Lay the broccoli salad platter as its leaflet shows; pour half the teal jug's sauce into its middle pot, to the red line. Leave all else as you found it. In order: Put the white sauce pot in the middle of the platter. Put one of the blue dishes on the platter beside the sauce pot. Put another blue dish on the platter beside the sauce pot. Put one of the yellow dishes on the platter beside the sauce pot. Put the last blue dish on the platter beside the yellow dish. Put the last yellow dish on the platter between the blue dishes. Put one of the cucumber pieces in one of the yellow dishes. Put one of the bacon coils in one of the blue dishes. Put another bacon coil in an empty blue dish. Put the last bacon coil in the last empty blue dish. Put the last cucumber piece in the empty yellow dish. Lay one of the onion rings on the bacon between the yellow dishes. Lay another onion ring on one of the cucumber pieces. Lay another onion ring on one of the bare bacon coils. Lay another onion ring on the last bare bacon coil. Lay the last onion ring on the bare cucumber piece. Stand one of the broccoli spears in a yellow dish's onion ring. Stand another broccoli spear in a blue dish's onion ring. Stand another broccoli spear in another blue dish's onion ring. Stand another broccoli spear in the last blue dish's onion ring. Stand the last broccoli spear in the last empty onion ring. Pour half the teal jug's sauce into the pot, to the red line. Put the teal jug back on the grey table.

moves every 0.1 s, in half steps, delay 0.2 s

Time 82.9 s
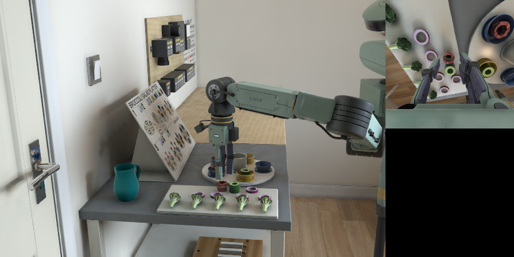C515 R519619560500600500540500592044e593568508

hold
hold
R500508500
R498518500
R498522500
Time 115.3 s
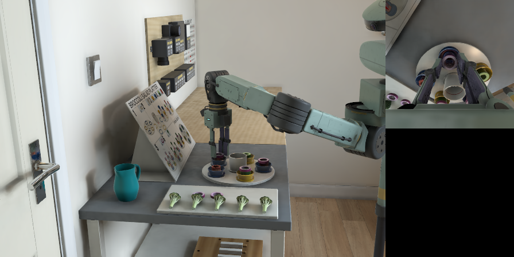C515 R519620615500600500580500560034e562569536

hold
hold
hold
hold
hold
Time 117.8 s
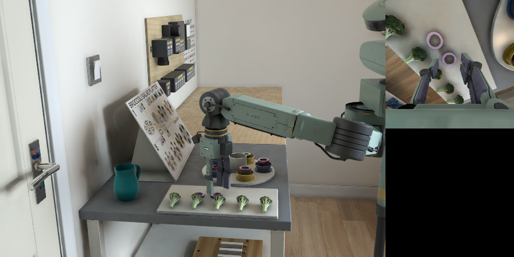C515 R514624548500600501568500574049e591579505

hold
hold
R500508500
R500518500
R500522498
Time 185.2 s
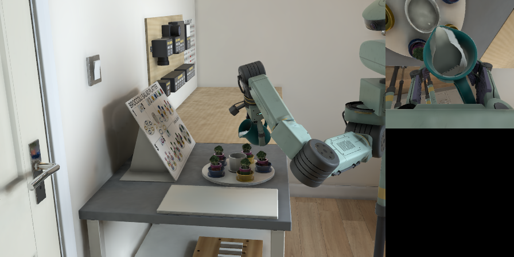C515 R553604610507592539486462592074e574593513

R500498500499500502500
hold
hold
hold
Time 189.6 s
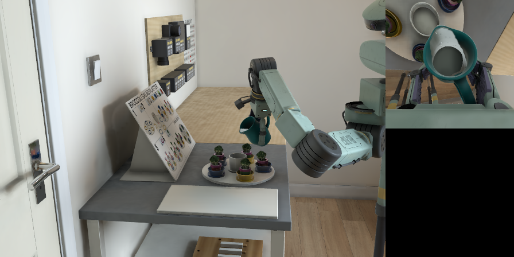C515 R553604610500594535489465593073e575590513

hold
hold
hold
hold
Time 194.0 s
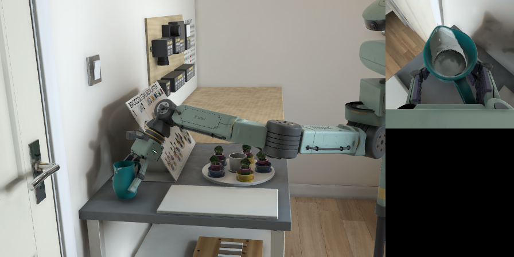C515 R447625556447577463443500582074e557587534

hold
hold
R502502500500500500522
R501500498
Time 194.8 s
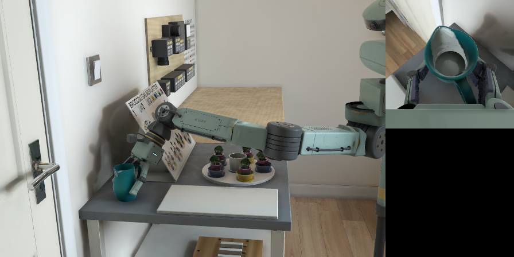C515 R447624556447576463443500582090e557586534

R502392501
R498398499
R493420497
R495448497
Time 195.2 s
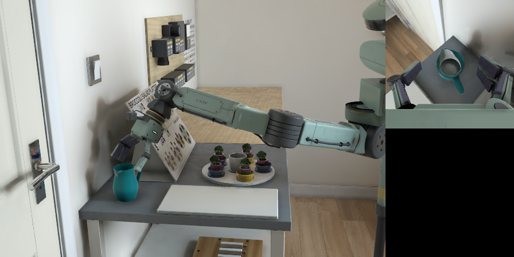C515 R448601557447576463443500582120e558576538

R498476499
R500492498
hold
hold
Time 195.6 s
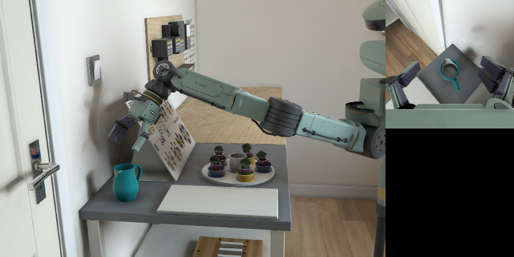C515 R447594556447577463443500582120e557573541

hold
hold
hold
hold
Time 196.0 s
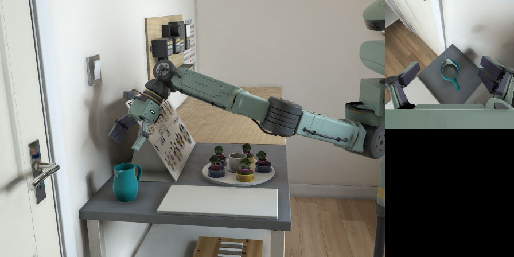C515 R447594556447576463443500582120e558572541

hold
hold
hold
hold
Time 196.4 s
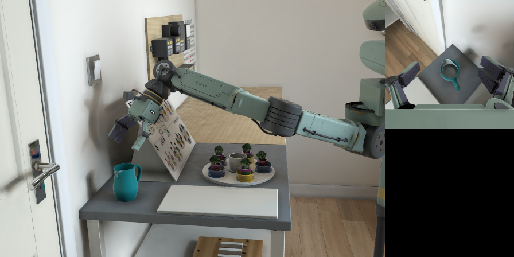C515 R447594556447576463443500582120e558572541

hold
hold
hold
hold
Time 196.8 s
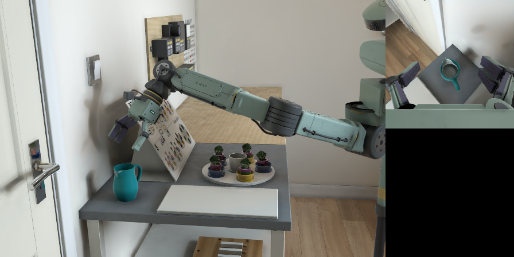C515 R447594556447576463443500582120e558572541

hold
hold
hold
hold
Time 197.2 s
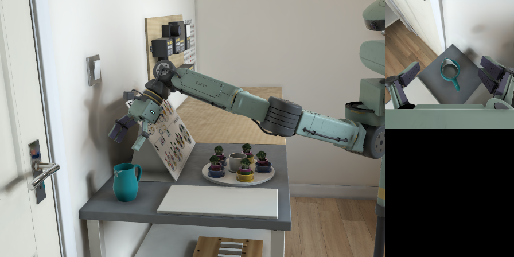C515 R447594556447576463443500582120e558572541

done
